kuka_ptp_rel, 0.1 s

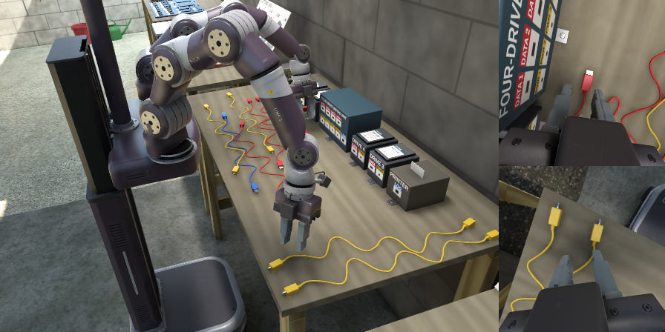R joints 47 26 27 99 -26 30 119, 282 -499 75, -16 -15 -98, -59 81 -3, 32. L joints -3 52 14 67 23 48 -99, 572 97 67, 2 -29 -96, -100 -6 0, 32. Torso joints 734. Base. Camera 29 -1123 732, 21 81 -55, 96 -29 -6

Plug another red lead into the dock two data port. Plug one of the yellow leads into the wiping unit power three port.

R: PTP_REL {A1 0.25, A2 1.14, A3 0.03, A4 -1.89, A5 -1.08, A6 1.75, A7 4.35}
L: PTP_REL {A1 -0.16, A2 0.01, A3 0.09, A4 -0.01, A5 -0.15, A6 -0.19, A7 -0.36}
